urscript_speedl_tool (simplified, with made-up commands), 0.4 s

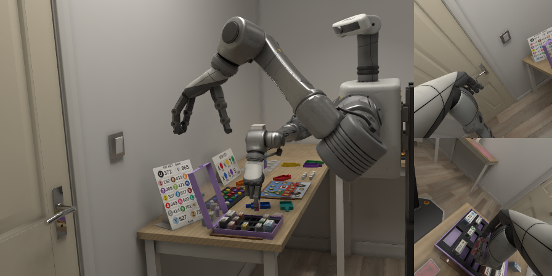R 155 517 1686, 0 99 13, -30 13 -95, 18, tips 15 27 134, 17 74 135, 7 49 68, -11 46 61. L -14 155 1126, 0 100 0, 93 0 -38, 104, tips 9 10 133, 25 -112 135, 7 -113 135, -11 -113 131. Base. Camera 609, -1 16 99, 100 6 0

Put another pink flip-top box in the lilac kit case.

right: speedl(in_tool([0.019, 0.099, 0.015, 0.07, -0.29, 0.26]), a=5)
right: rq_move(249)
right: set_thumb([0.000, 0.000, 0.000])
right: set_index([0.000, 0.000, 0.000])
right: set_middle([0.000, 0.000, 0.000])
right: set_ring([0.000, 0.000, 0.000])
left: speedl(in_tool([0.000, 0.001, 0.000, 0.00, 0.00, 0.00]), a=5)
left: rq_move(0)
left: set_thumb([0.000, 0.000, 0.000])
left: set_index([0.000, 0.000, 0.000])
left: set_middle([0.000, 0.000, 0.000])
left: set_ring([0.000, 0.000, 0.000])
set_base([0.000, 0.000, 0.000])
